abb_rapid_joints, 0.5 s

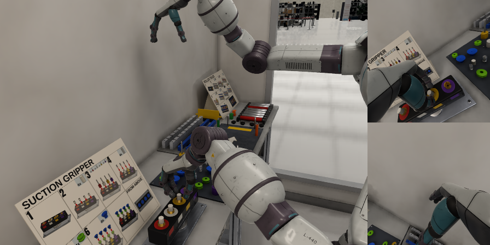R joints 97 11 -34 76 33 -111 31, 836 -53 582, 0 0 -100, 100 0 0, 119, tips 21 -14 152, 30 130 154, 6 130 155. L joints 28 49 -16 119 35 -80 32, 623 330 112, 0 0 -100, -100 0 0, 24, tips 22 -36 154, 34 -80 155, 9 -80 155. Torso joints 543. Base. Camera 262 1032 670, 40 -84 -36, -91 -42 -4
T_ROB_R: MoveAbsJ [96.9,10.6,-34.2,75.7,33.2,-110.6,31.4], vmax, fine, tool0;
T_ROB_R: g_MoveTo 119.0;
T_ROB_R: Set_thumb [21.3,-13.6,151.9];
T_ROB_R: Set_index [29.9,129.6,153.6];
T_ROB_R: Set_middle [5.7,130.2,154.5];
T_ROB_L: MoveAbsJ [28.1,48.7,-16.2,119.3,35.5,-79.7,32.3], vmax, fine, tool0;
T_ROB_L: g_MoveTo 24.0;
T_ROB_L: Set_thumb [21.6,-35.9,153.6];
T_ROB_L: Set_index [33.7,-80.4,154.7];
T_ROB_L: Set_middle [9.0,-80.3,154.5];
Set_torso [542.7];
Set_base [0.0,0.0,0.0];

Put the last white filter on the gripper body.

T_ROB_L: MoveAbsJ [31.7,49.6,-15.2,121.1,38.5,-84.3,32.6], vmax, fine, tool0;
T_ROB_L: g_MoveTo 24.8;
T_ROB_L: Set_thumb [21.2,-35.9,153.7];
T_ROB_L: Set_index [33.7,-80.2,154.7];
T_ROB_L: Set_middle [9.0,-80.8,154.6];
Set_base [0.1,0.0,0.0];
